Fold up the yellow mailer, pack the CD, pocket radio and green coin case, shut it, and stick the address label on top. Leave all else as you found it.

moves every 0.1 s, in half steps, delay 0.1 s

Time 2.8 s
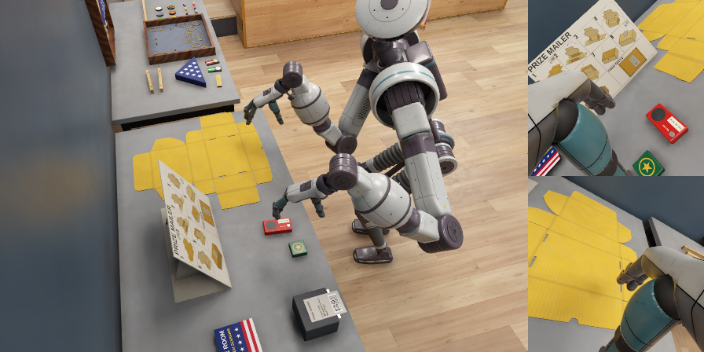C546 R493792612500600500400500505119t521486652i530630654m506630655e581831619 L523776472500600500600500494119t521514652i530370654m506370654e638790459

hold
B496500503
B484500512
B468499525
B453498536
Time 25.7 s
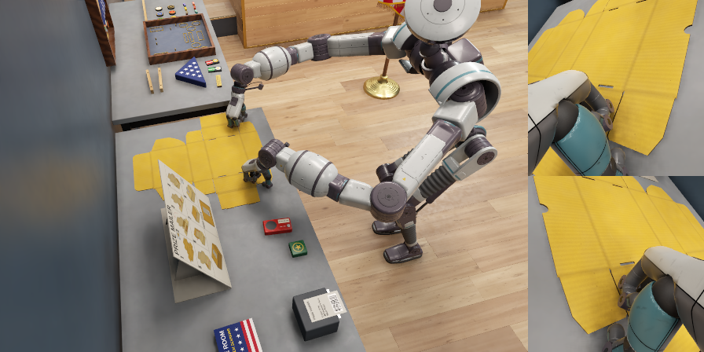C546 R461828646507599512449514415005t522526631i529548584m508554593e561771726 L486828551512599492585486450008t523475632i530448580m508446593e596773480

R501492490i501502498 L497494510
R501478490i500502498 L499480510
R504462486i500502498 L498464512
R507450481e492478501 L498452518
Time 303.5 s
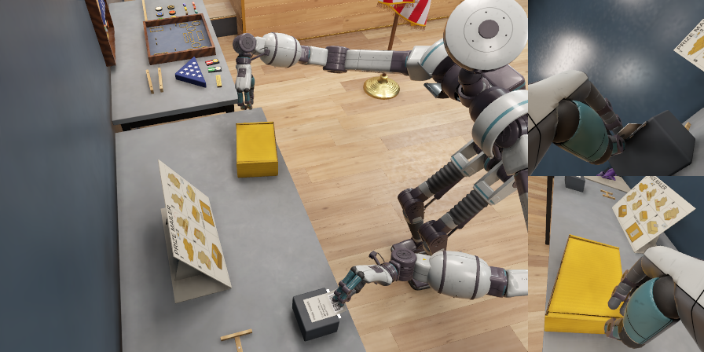C546 R477782629514599496471500404015t522540653i530576654m506576654e576762684 L553805408431544443545588514000t521450653i529432655m506433654e714788414

hold
hold
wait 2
L500486500
L500470500
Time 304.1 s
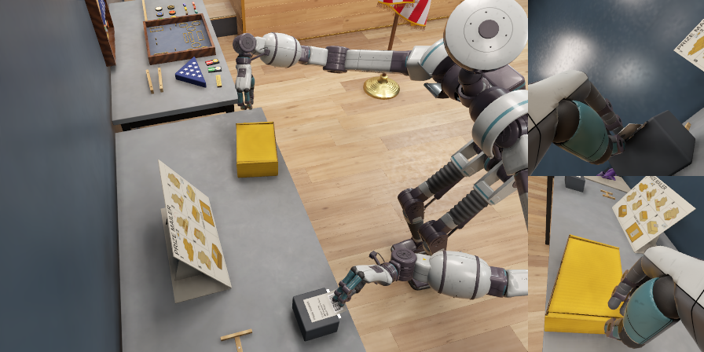C546 R477782629514599496472500404015t522540653i530576654m506576654e576762684 L553805408431544443545588514000t522450653i530433655m506433653e714788414

L500454500
L504446503
L508434503e504460482
L510426503e507450479
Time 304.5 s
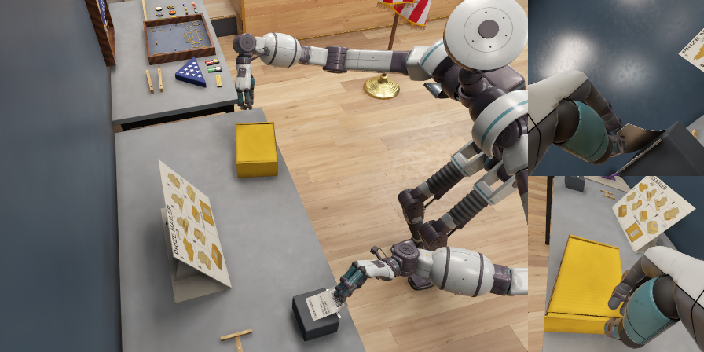C546 R477782629514599496472500404015t522540653i530576654m506576654e576762683 L553796409431544443545588514000t521450653i530434655m506432654e714784413

L515412506e511440475
L518404515e511440475
L510412544e496466485
L496434574500502500500
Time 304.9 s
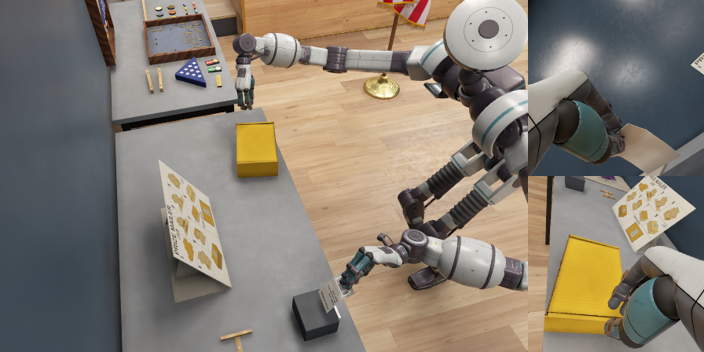C546 R477782629514599496472500404015t522540653i530576654m506576654e576762683 L556779410431544443545588514000t521450653i530434655m506432654e716773408

L478466600500504500500
L467488607e436574526
L461500612500504498500e423582534
L461498610e420578538
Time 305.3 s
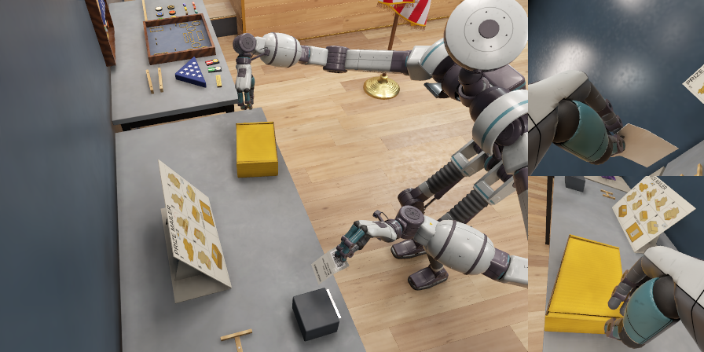C546 R477782629514599496471500404015t522540653i530576654m506576654e576762683 L552773430430545444546588513000t521450653i530434655m506432654e708780410

L463500612500504500500e417576545
L465500610500504500500e417570549
L465502612500504498500e416566553
L463500610500504498500e414560557
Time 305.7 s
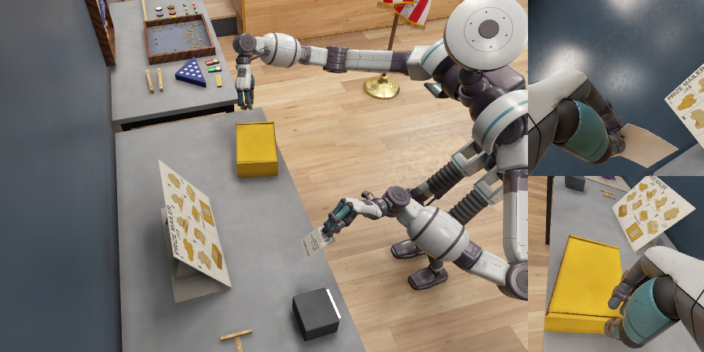C546 R477782629514599496472500404015t522540653i530576654m506576654e576762683 L545772452429545446547588512000t521450653i530434655m506432654e691796419

L463500610500504500500e413556561
L463502610500504500500e415552565
L463502612e414546569
L463500612502504498500e416540571
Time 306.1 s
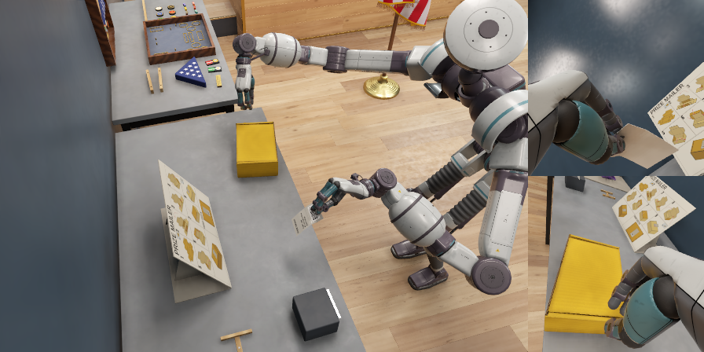C546 R477782629514599496472500404015t522540653i530576654m506576654e576762683 L537773475428546448548587511000t521450653i530434655m506432654e674807431

L465500610502504498500t500491497i500507497m500504499e417536574
L463500610500504498500e421532576
L463500610500504500500e423526578
L463500610500504500500e427522581
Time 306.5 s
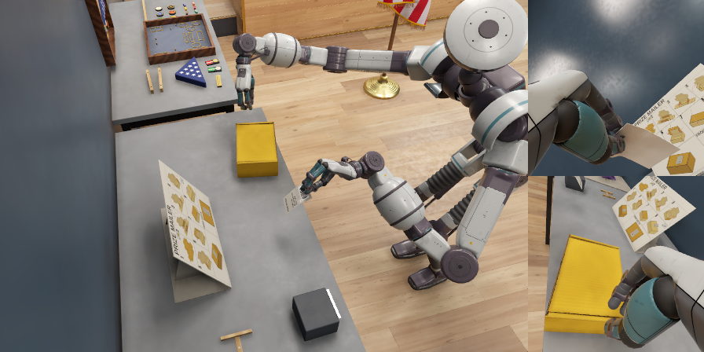C546 R477782629514599496472500404015t522540653i530576654m506576654e576762683 L530773497427547449549587510000t521450653i530434655m505433654e657815446

L465502610500506498500e431518581
L465502612e432514584
L463500610500504498500e434508586
L463500612500504500500e436506588
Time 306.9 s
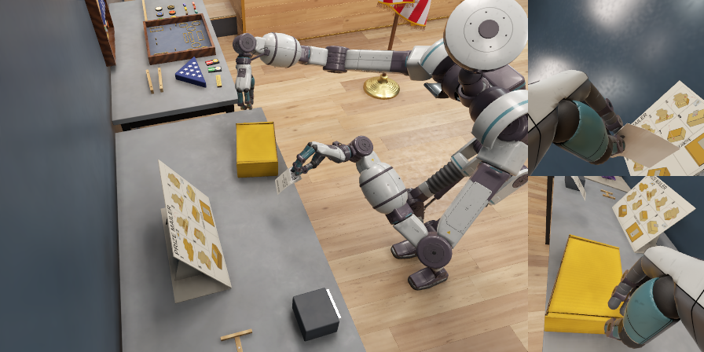C546 R477782629514599496472500404015t522540653i530576654m506576654e576762683 L523773520427547451550586509000t521450653i530434655m505433654e643818463

L463500610500504500500e442502587
L465500610502504498500e444498587
L463498610502504498500e448494588
L465502612500506498500e450492588
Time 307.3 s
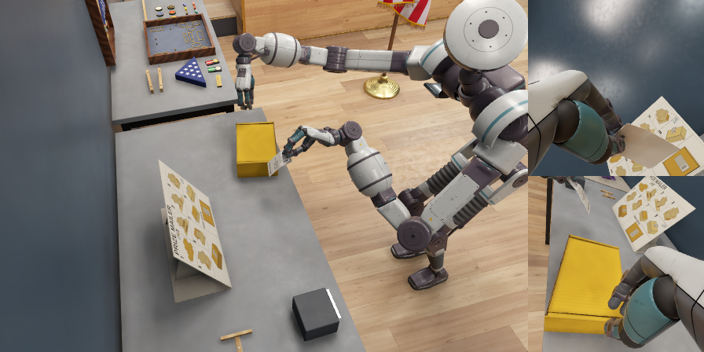C546 R477782629514599496472500404015t522540653i530576654m506576654e576762683 L516773542426548453551586509000t521450653i530434655m505433654e631819481

L463500612e454488589
L465500610500504500500e456484589
L465500612502504500500e456476585
L465500612502506498500e439452562
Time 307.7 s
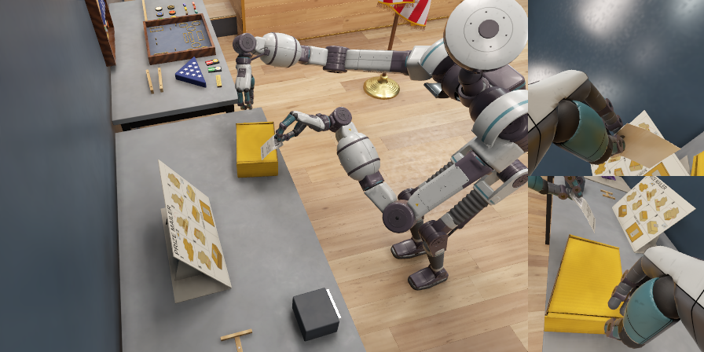C546 R477782629514599496472500404015t522540653i530576654m506576654e576762683 L508773564425549455551586507000t521450653i530434655m505433654e621817499

L463500612500506498500m501504497e422422542
L463500608500506498500e413400535
L463500610e417392543
L466500604e431398551
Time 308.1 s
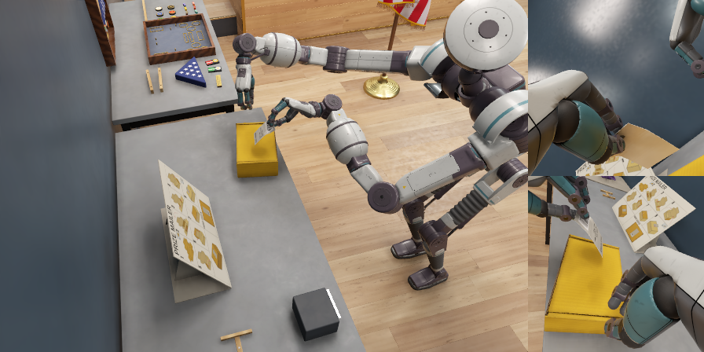C546 R477782629514599496472500404015t522540653i530576654m506576654e576762684 L501773587424549457552585506000t521450653i530434655m506433653e607803510

L479498568e457432537
L492498527
hold
hold
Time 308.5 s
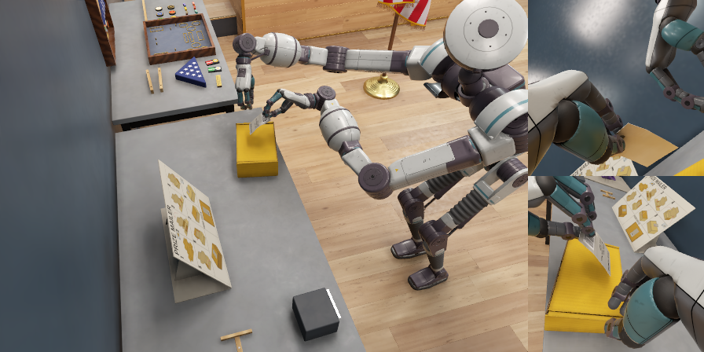C546 R477782630514599496471500404015t522540653i530576654m506576654e576762684 L497773598424549457552585506000t521450653i530434655m506433653e597789518

hold
L486516500e493486493
L470530500e485470492
L458538496e481460493
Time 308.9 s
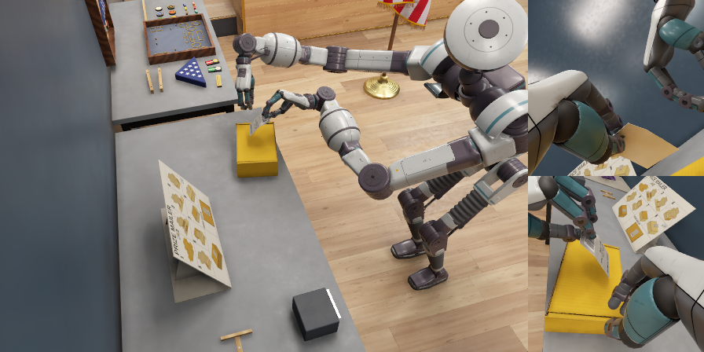C546 R477782629514599496472500404015t522540653i530576654m506576654e576762683 L496775598424550458552585506000t521450653i530434655m506433653e597788517

L460536497e482462496
L468536498500502498500e482464496
L480538499e486470496
L496534499501500496500e494486497
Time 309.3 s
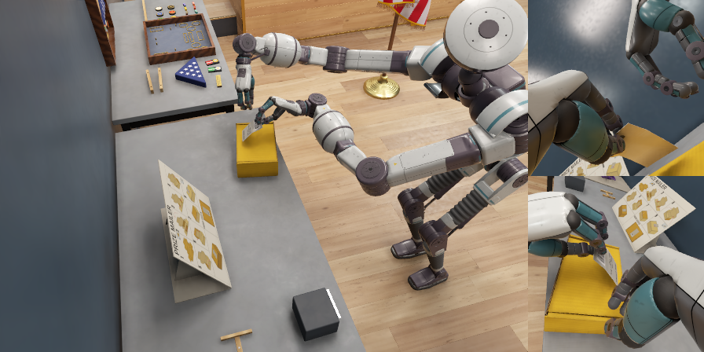C546 R477782629514599496472500404015t522540653i530576654m506576654e576762683 L489782597424550458553585505000t521450653i530434655m506433653e593781517

L510532499501500494500e502504498
L518530502e506516497
R501500494 L518528500501500496500e506516497
R502508468 L516528500501500494500
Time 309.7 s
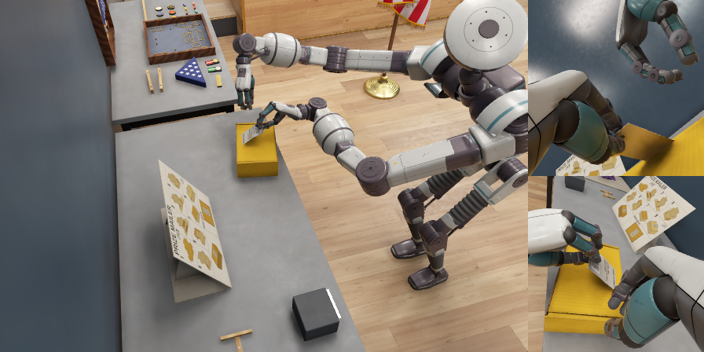C546 R477782629514599496471500404015t522540653i530576654m506576654e576762683 L490789598425552458555584505000t521450653i530434655m506433653e593780516

R505514436 L516528500501500494500
R507520416 L516528500501500492500
R508520412 L516526498501500492500
R508520414 L516522500501500492500t501492497i499507497
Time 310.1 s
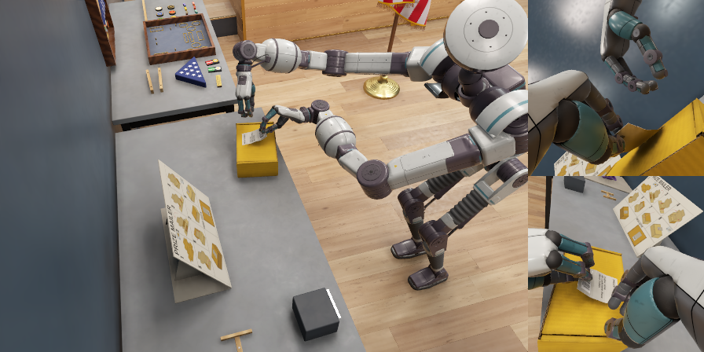C546 R478785617514599496472500404015t522540653i530576654m506576654e575765680 L494795598428555458558581506000t521450653i530434655m506433653e595784515

R507522418e490514472 L518524502501500494500
R506534428 L512516502
R504548440
R503552460
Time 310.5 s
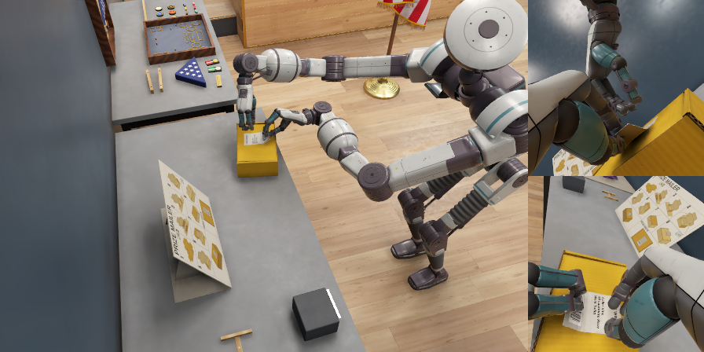C546 R479791601514599496472500404015t522540653i530576654m506576654e573768674 L497798598430558458561579506000t521450652i530434654m506433653e596786515

R501546478
R501536494
R500530500
R500520500
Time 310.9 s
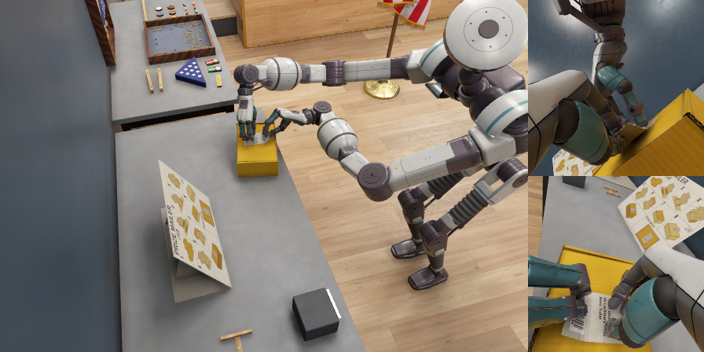C546 R479799597514599496472500404015t522540653i530576654m506575654e573773672 L497798598430558458561579506000t521450652i530434654m506433653e596786515

hold
hold
R500514502m500501502
hold
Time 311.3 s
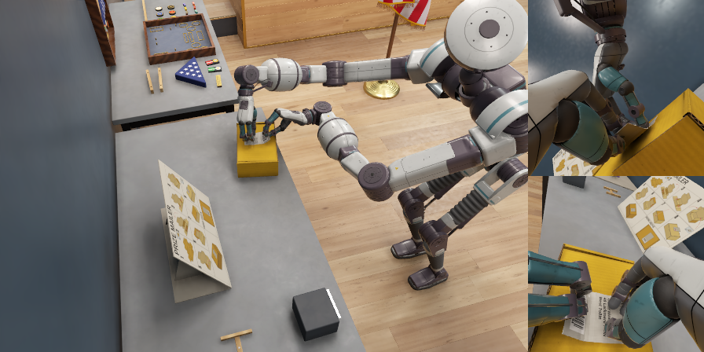C546 R479800597513599496472499404015t522540653i530576654m506575653e574773672 L497798598430558458561579506000t522450652i530434654m506433653e596786515

Rt499500500m499502502 L500498502t500496499i500504499m500502500
R500518502 L498496502t500501500i500501500m500500501
R500522502m499503502 L498494502i500499500m500499500
R499524504 L500494502
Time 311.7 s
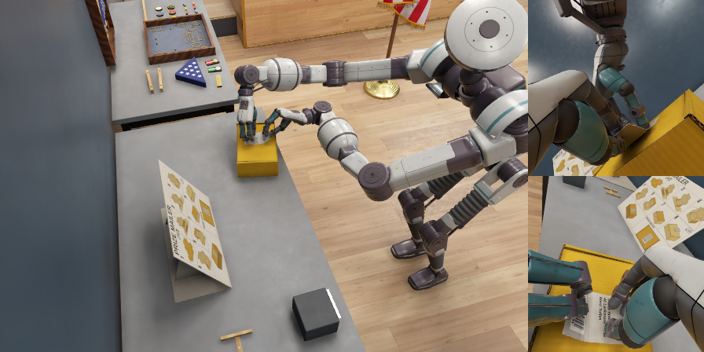C546 R479799597513599495472499404015t521540653i530576654m506574653e574774672 L497798598430558458561579506000t522452653i530434655m506433654e596786515

Rm500504503 L500494502t500500499i500498500m500498500
Rt500501500 L500494502i500498500m500498500
R498526502 L498494502t499503499i500494500m500495500
R500526502 L500494502t499507499i500490500m500491500
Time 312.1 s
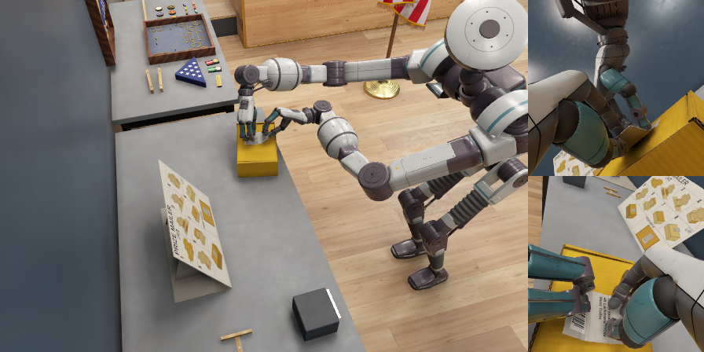C546 R479799597513599495472499404014t522540653i530576654m506575654e574774672 L497797598430558458561579506003t523455653i530432654m506431653e596786515

R498526502m499505503 L504494503t498507499m500493501
Rt499501500 L510496503t498505499e496494497
R496526501 L518496504t497502500
R496526501 L522496505
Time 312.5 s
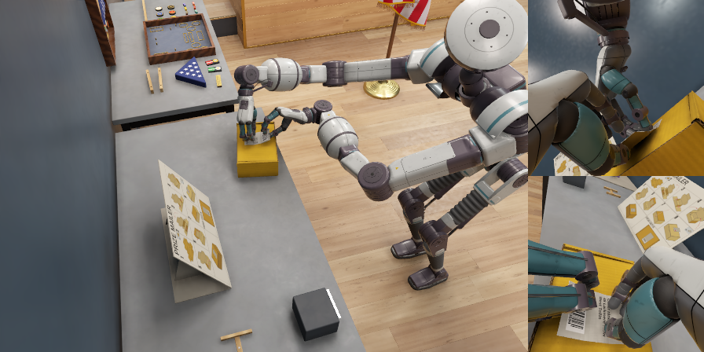C546 R479799597513599496472499404014t522540653i530576654m506574654e573774672 L497796597429557458561579506021t524464653i530423654m506423654e596785514

R496524503m499507504 L524498505500500498500t496500500
Rm499509505 L522500505t495499499
Rt498499500m499510505 L524500505t495499499
Rm500510505 L530498504t495499499
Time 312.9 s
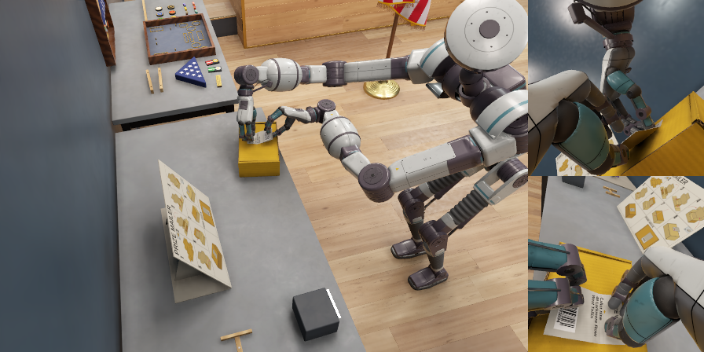C546 R479800597512599495472499404012t522542653i530576654m506572653e573774671 L501796598429557458561579506020t522463653i530423654m506423654e596786513

Rm500511505 L532498502
Rm500511505 L532500502t498499500e501502494
Rt500499501m499512506 L526502501t498499500
Rm499513506 L512502502
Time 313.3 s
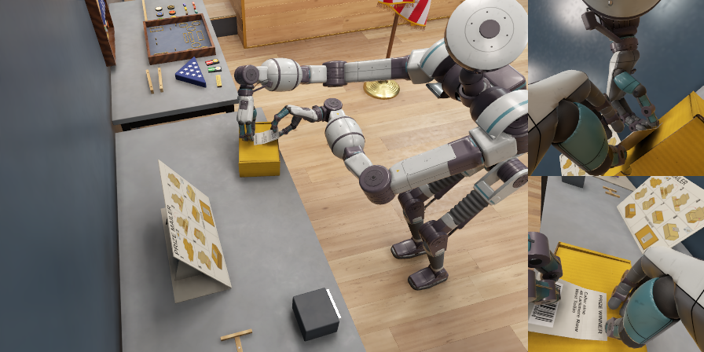C546 R479800597512599495472499404013t521541653i530576654m506573653e574774672 L508795599429558459561579506019t519462653i530423654m506423654e597787512

Lt501500501
Rt501499500m499514506 Lt502500501
hold
Rt501498500m499515507 Lt502499500
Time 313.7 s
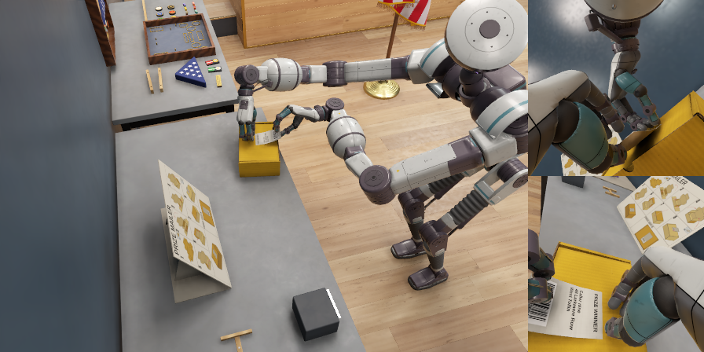C546 R479800597512599495472499404013t521541653i530576654m506573653e574774672 L509795599430558458561579506019t520462653i530423654m506423654e597787512

R498524500m499516507
L494504499
Rt500501500m499517507 L492508499t501500500
hold
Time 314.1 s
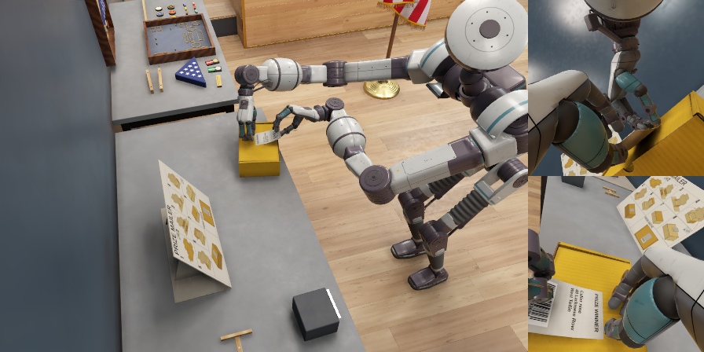C546 R479800597512599495471499404015t521539654i530576654m506573653e574774672 L509795599430558458561579506018t521461653i530423654m506423654e597787512

Rm499518507 Lt501500500
hold
R498524500m499519507
Rm499519507
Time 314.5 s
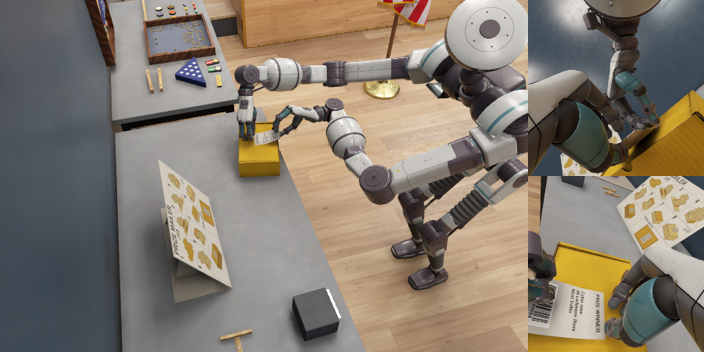C546 R479800597512599495471499404014t521540654i530576654m506574653e574774672 L509795599430558458561579506018t522461653i530423654m506423654e597787512

Rm499520507
hold
R498522498 L494504499t500499500i500503500m500503500
R498520498m499520508 L492504499i500504500m500504500
R498516498 Li500504500m500504500
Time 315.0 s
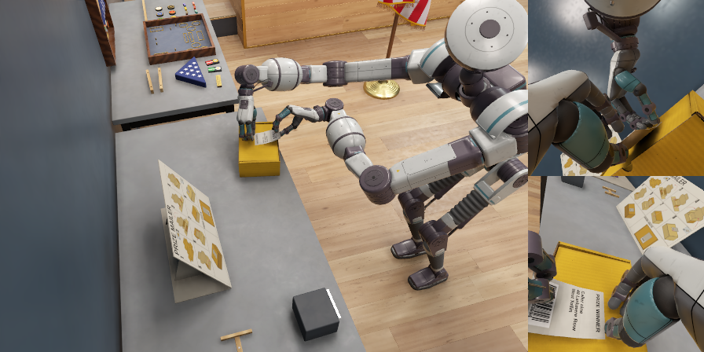C546 R479800597512599495471499404014t521540654i530576654m506575654e574774672 L509795599430558458561579506018t522461653i530423654m506424654e597787512

R498514498m499521508 L492502501i500505500m500504500
R499514496m499520507 L492502501i500505500m500504500
R499514496 Li500505500m500504500
Li500505500m500505500
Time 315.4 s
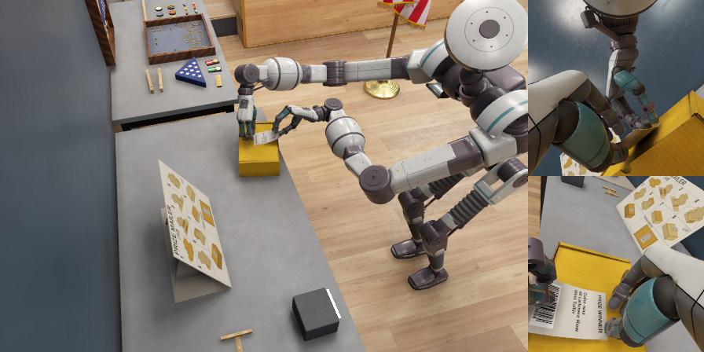C546 R479799598512599495471499404015t521540654i530576654m506577656e574774672 L508795599430558458561579506011t522461653i530429655m506429654e597787512

Rm499518505 Li500505500m500505500
Rm499517505 Lt500498500i500501500m500499500
Lt500494499i500501499m500499500
Rm499515504 Lt500490498i500503498m500500499
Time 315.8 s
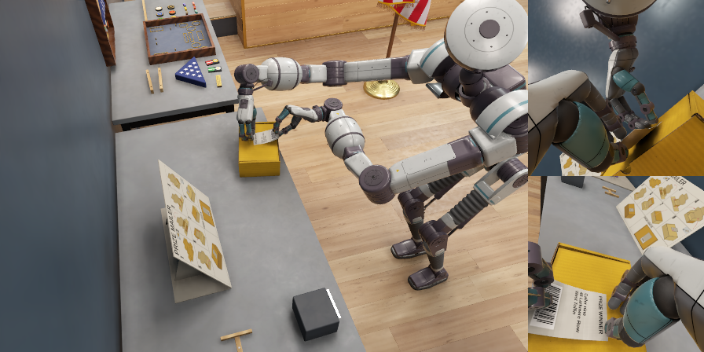C546 R479799597512599495471499404016t521540654i530576654m505579656e573773672 L508795599430558458561579506006t522460653i530435655m506434654e597787512

Rm500514504 Lt501489496i500506497m500503498
Rm500513504
Rm500513504 L498500498t500493498i499505499m500503499
R498514498m500512504 L498482498500500502500
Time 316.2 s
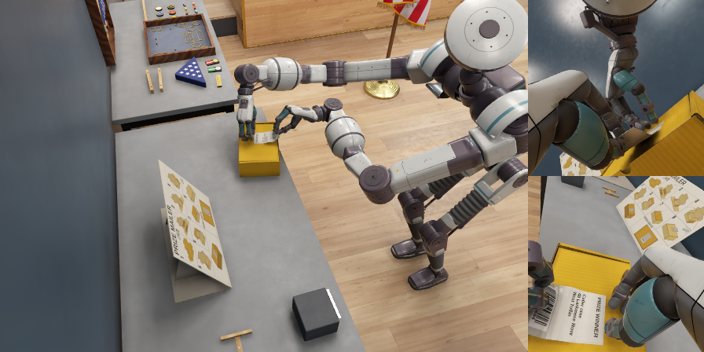C546 R479799597512599495471499404016t521540654i530576654m506579656e573773672 L508795599430558458561579506000t522453651i530437653m506434653e597787512

R498510498 L500460500499500506500e490480497
R499508496m499511504 L500448500499500508500t501492498i500505498e488474498
R501506496m499510503 L500446500499500508500m500503500e488474498
L500448500499500508500e488478498
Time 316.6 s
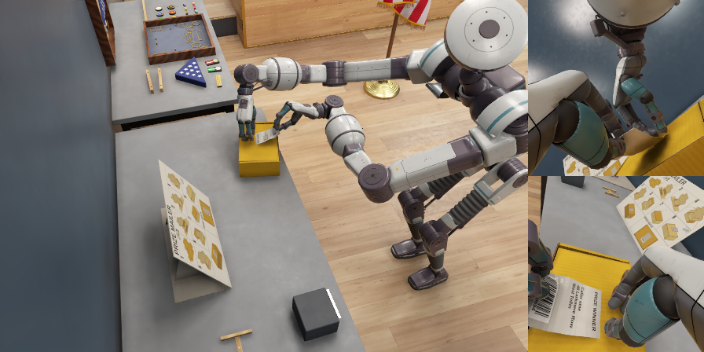C546 R478799597513599495471499404017t521540654i530576654m506580656e573773672 L508788599428555458558581506000t522453652i529437654m506434653e595784512

R498508498m500507502 L500448500499500508500i500506498m500503499e488478498
R488508496m500505502 L500468500t501491497m500503498e494486499
R479508493m500504502 Le498492500
R473508490m499503501
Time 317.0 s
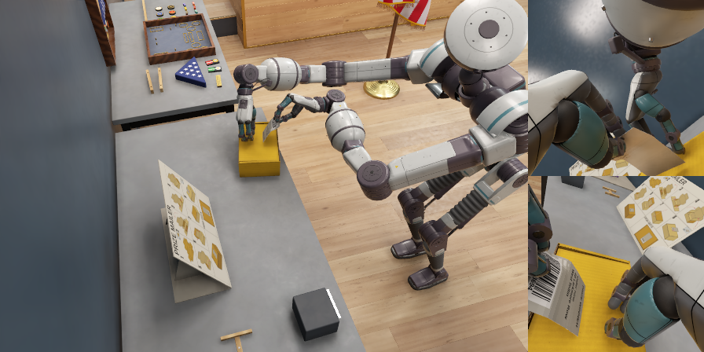C546 R478799597513599495471499404018t521540654i530576654m506581656e573773671 L508779599425551458555584505000t522453652i530438654m506435654e593780511

R471508490m499502501
R469508492m499502501
R471504494m500501501 L498500500
R480480499502500500500m500501501
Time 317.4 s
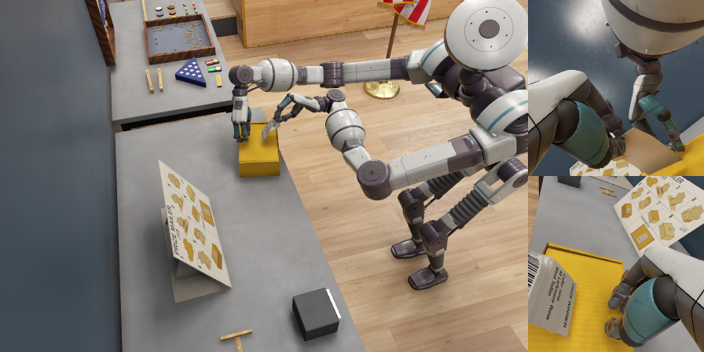C546 R473799595513599495472499404016t521540654i530576654m505579656e569771665 L508779599425551458555584505000t522453652i530438654m506435654e593780511

R490454511m500501501 L494500499
R500440542m500497499 L468490496500500502500
R503446579m500496498e508470543 L439480490499502504500e492480501
R502460605500502500500e515472556 L419474487e488472500
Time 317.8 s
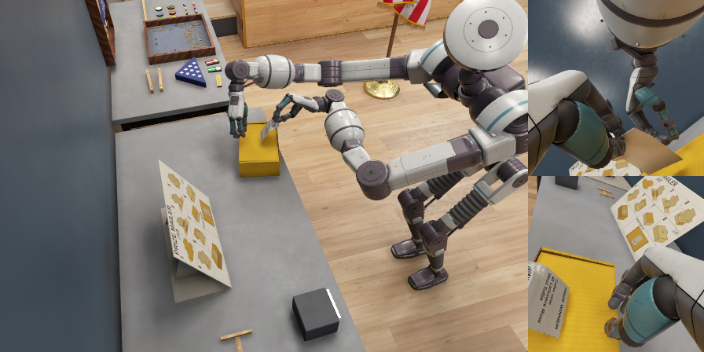C546 R470792598513599496472500404017t521540654i530576654m505579656e567767664 L506778598425551458554584505000t522453652i530438654m506435654e593779511

R499470611 L421480489500504502500e488472500
R501474611500502498500 L446488493
R502472605
R503480569500502500500
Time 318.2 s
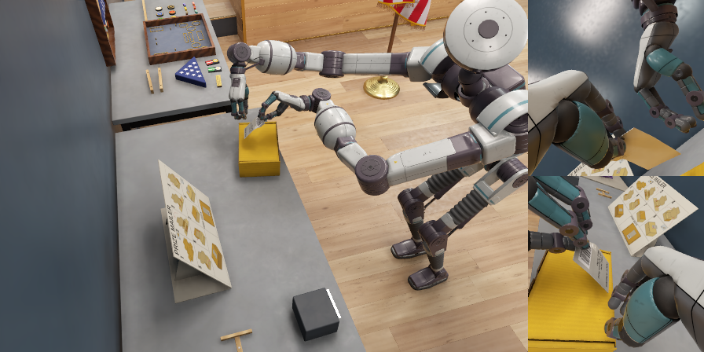C546 R471785619513599496470500404015t521540654i530576654m505576655e571762675 L491774596424550458553585504000t522453652i530438654m506435654e591774512

hold
R500502502
hold
hold
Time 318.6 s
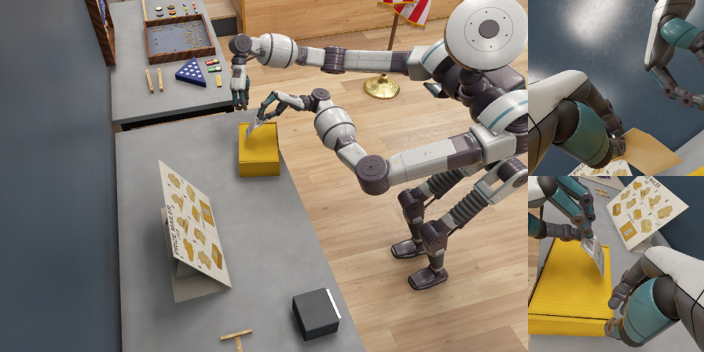C546 R471782628513599495470499405015t521540654i530576654m505576655e572760679 L491774596424550459553585504000t522453652i530438654m506435654e591774512

hold
hold
L502498500
L504496503
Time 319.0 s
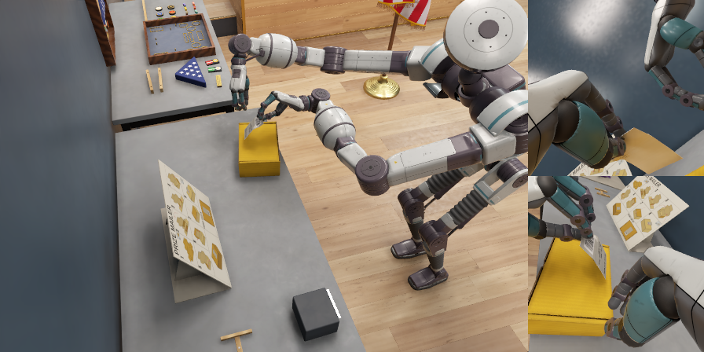C546 R471782628513599495470500405015t521540654i530576654m505576655e572760679 L491774596424550459553585504000t522453652i530438654m506435654e591774512

hold
hold
hold
L499522504505500505500
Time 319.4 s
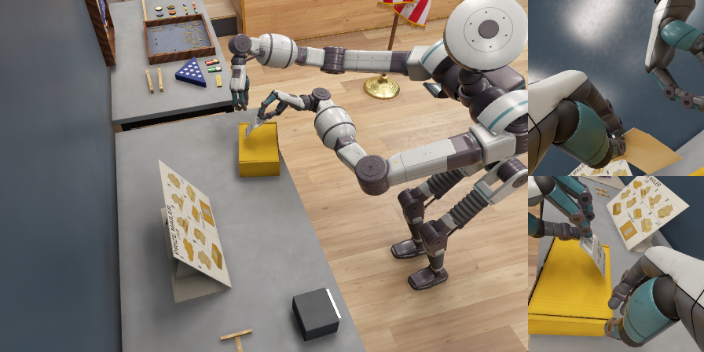C546 R471782628513599495470500405015t521540654i530576654m505576655e572760679 L492773596424550459553585504000t522453652i530438654m506435654e591774512

L497542506511500508500
L499556508511500508500e512532514
L499548508509498505500
L505544505506500499500
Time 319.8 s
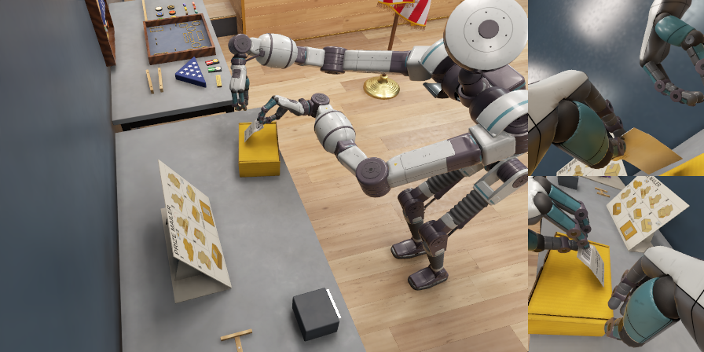C546 R471782628513599495470500405015t521540654i530576654m505576655e572760678 L491781597422549462549586510000t522453652i530438654m506435654e593779513

L512538502503500494500
L514532498501500492500i499507497m500502499
R501500492 L514532500501500492500
R509508463 L514530502501502492500e505510495
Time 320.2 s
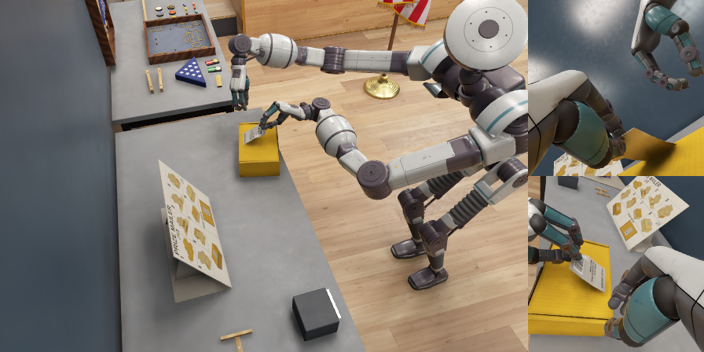C546 R471782628513599495470500405015t521540654i530576654m505576655e572760679 L493788598424553463552584512000t522453652i530438654m505435654e595783514

R520518430 L516530502501502492500
R526524409 L516526500501500492500
R527524405 L516526500501500490500
R524530408500498500500e498526482 L516524500501500490500
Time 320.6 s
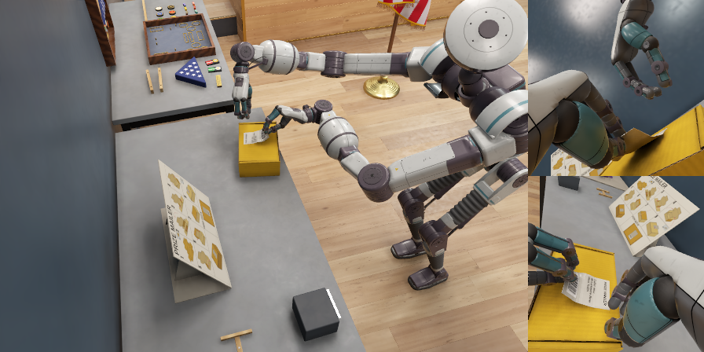C546 R475786614513599496470500405015t521540654i530576654m505576655e573764677 L497794598426557464557581512000t521453652i529438654m505435654e596786513

R521540416e499526480 L514524500501500490500
R513550437e502528482 L510518501
R506554458e504528486
R500552482
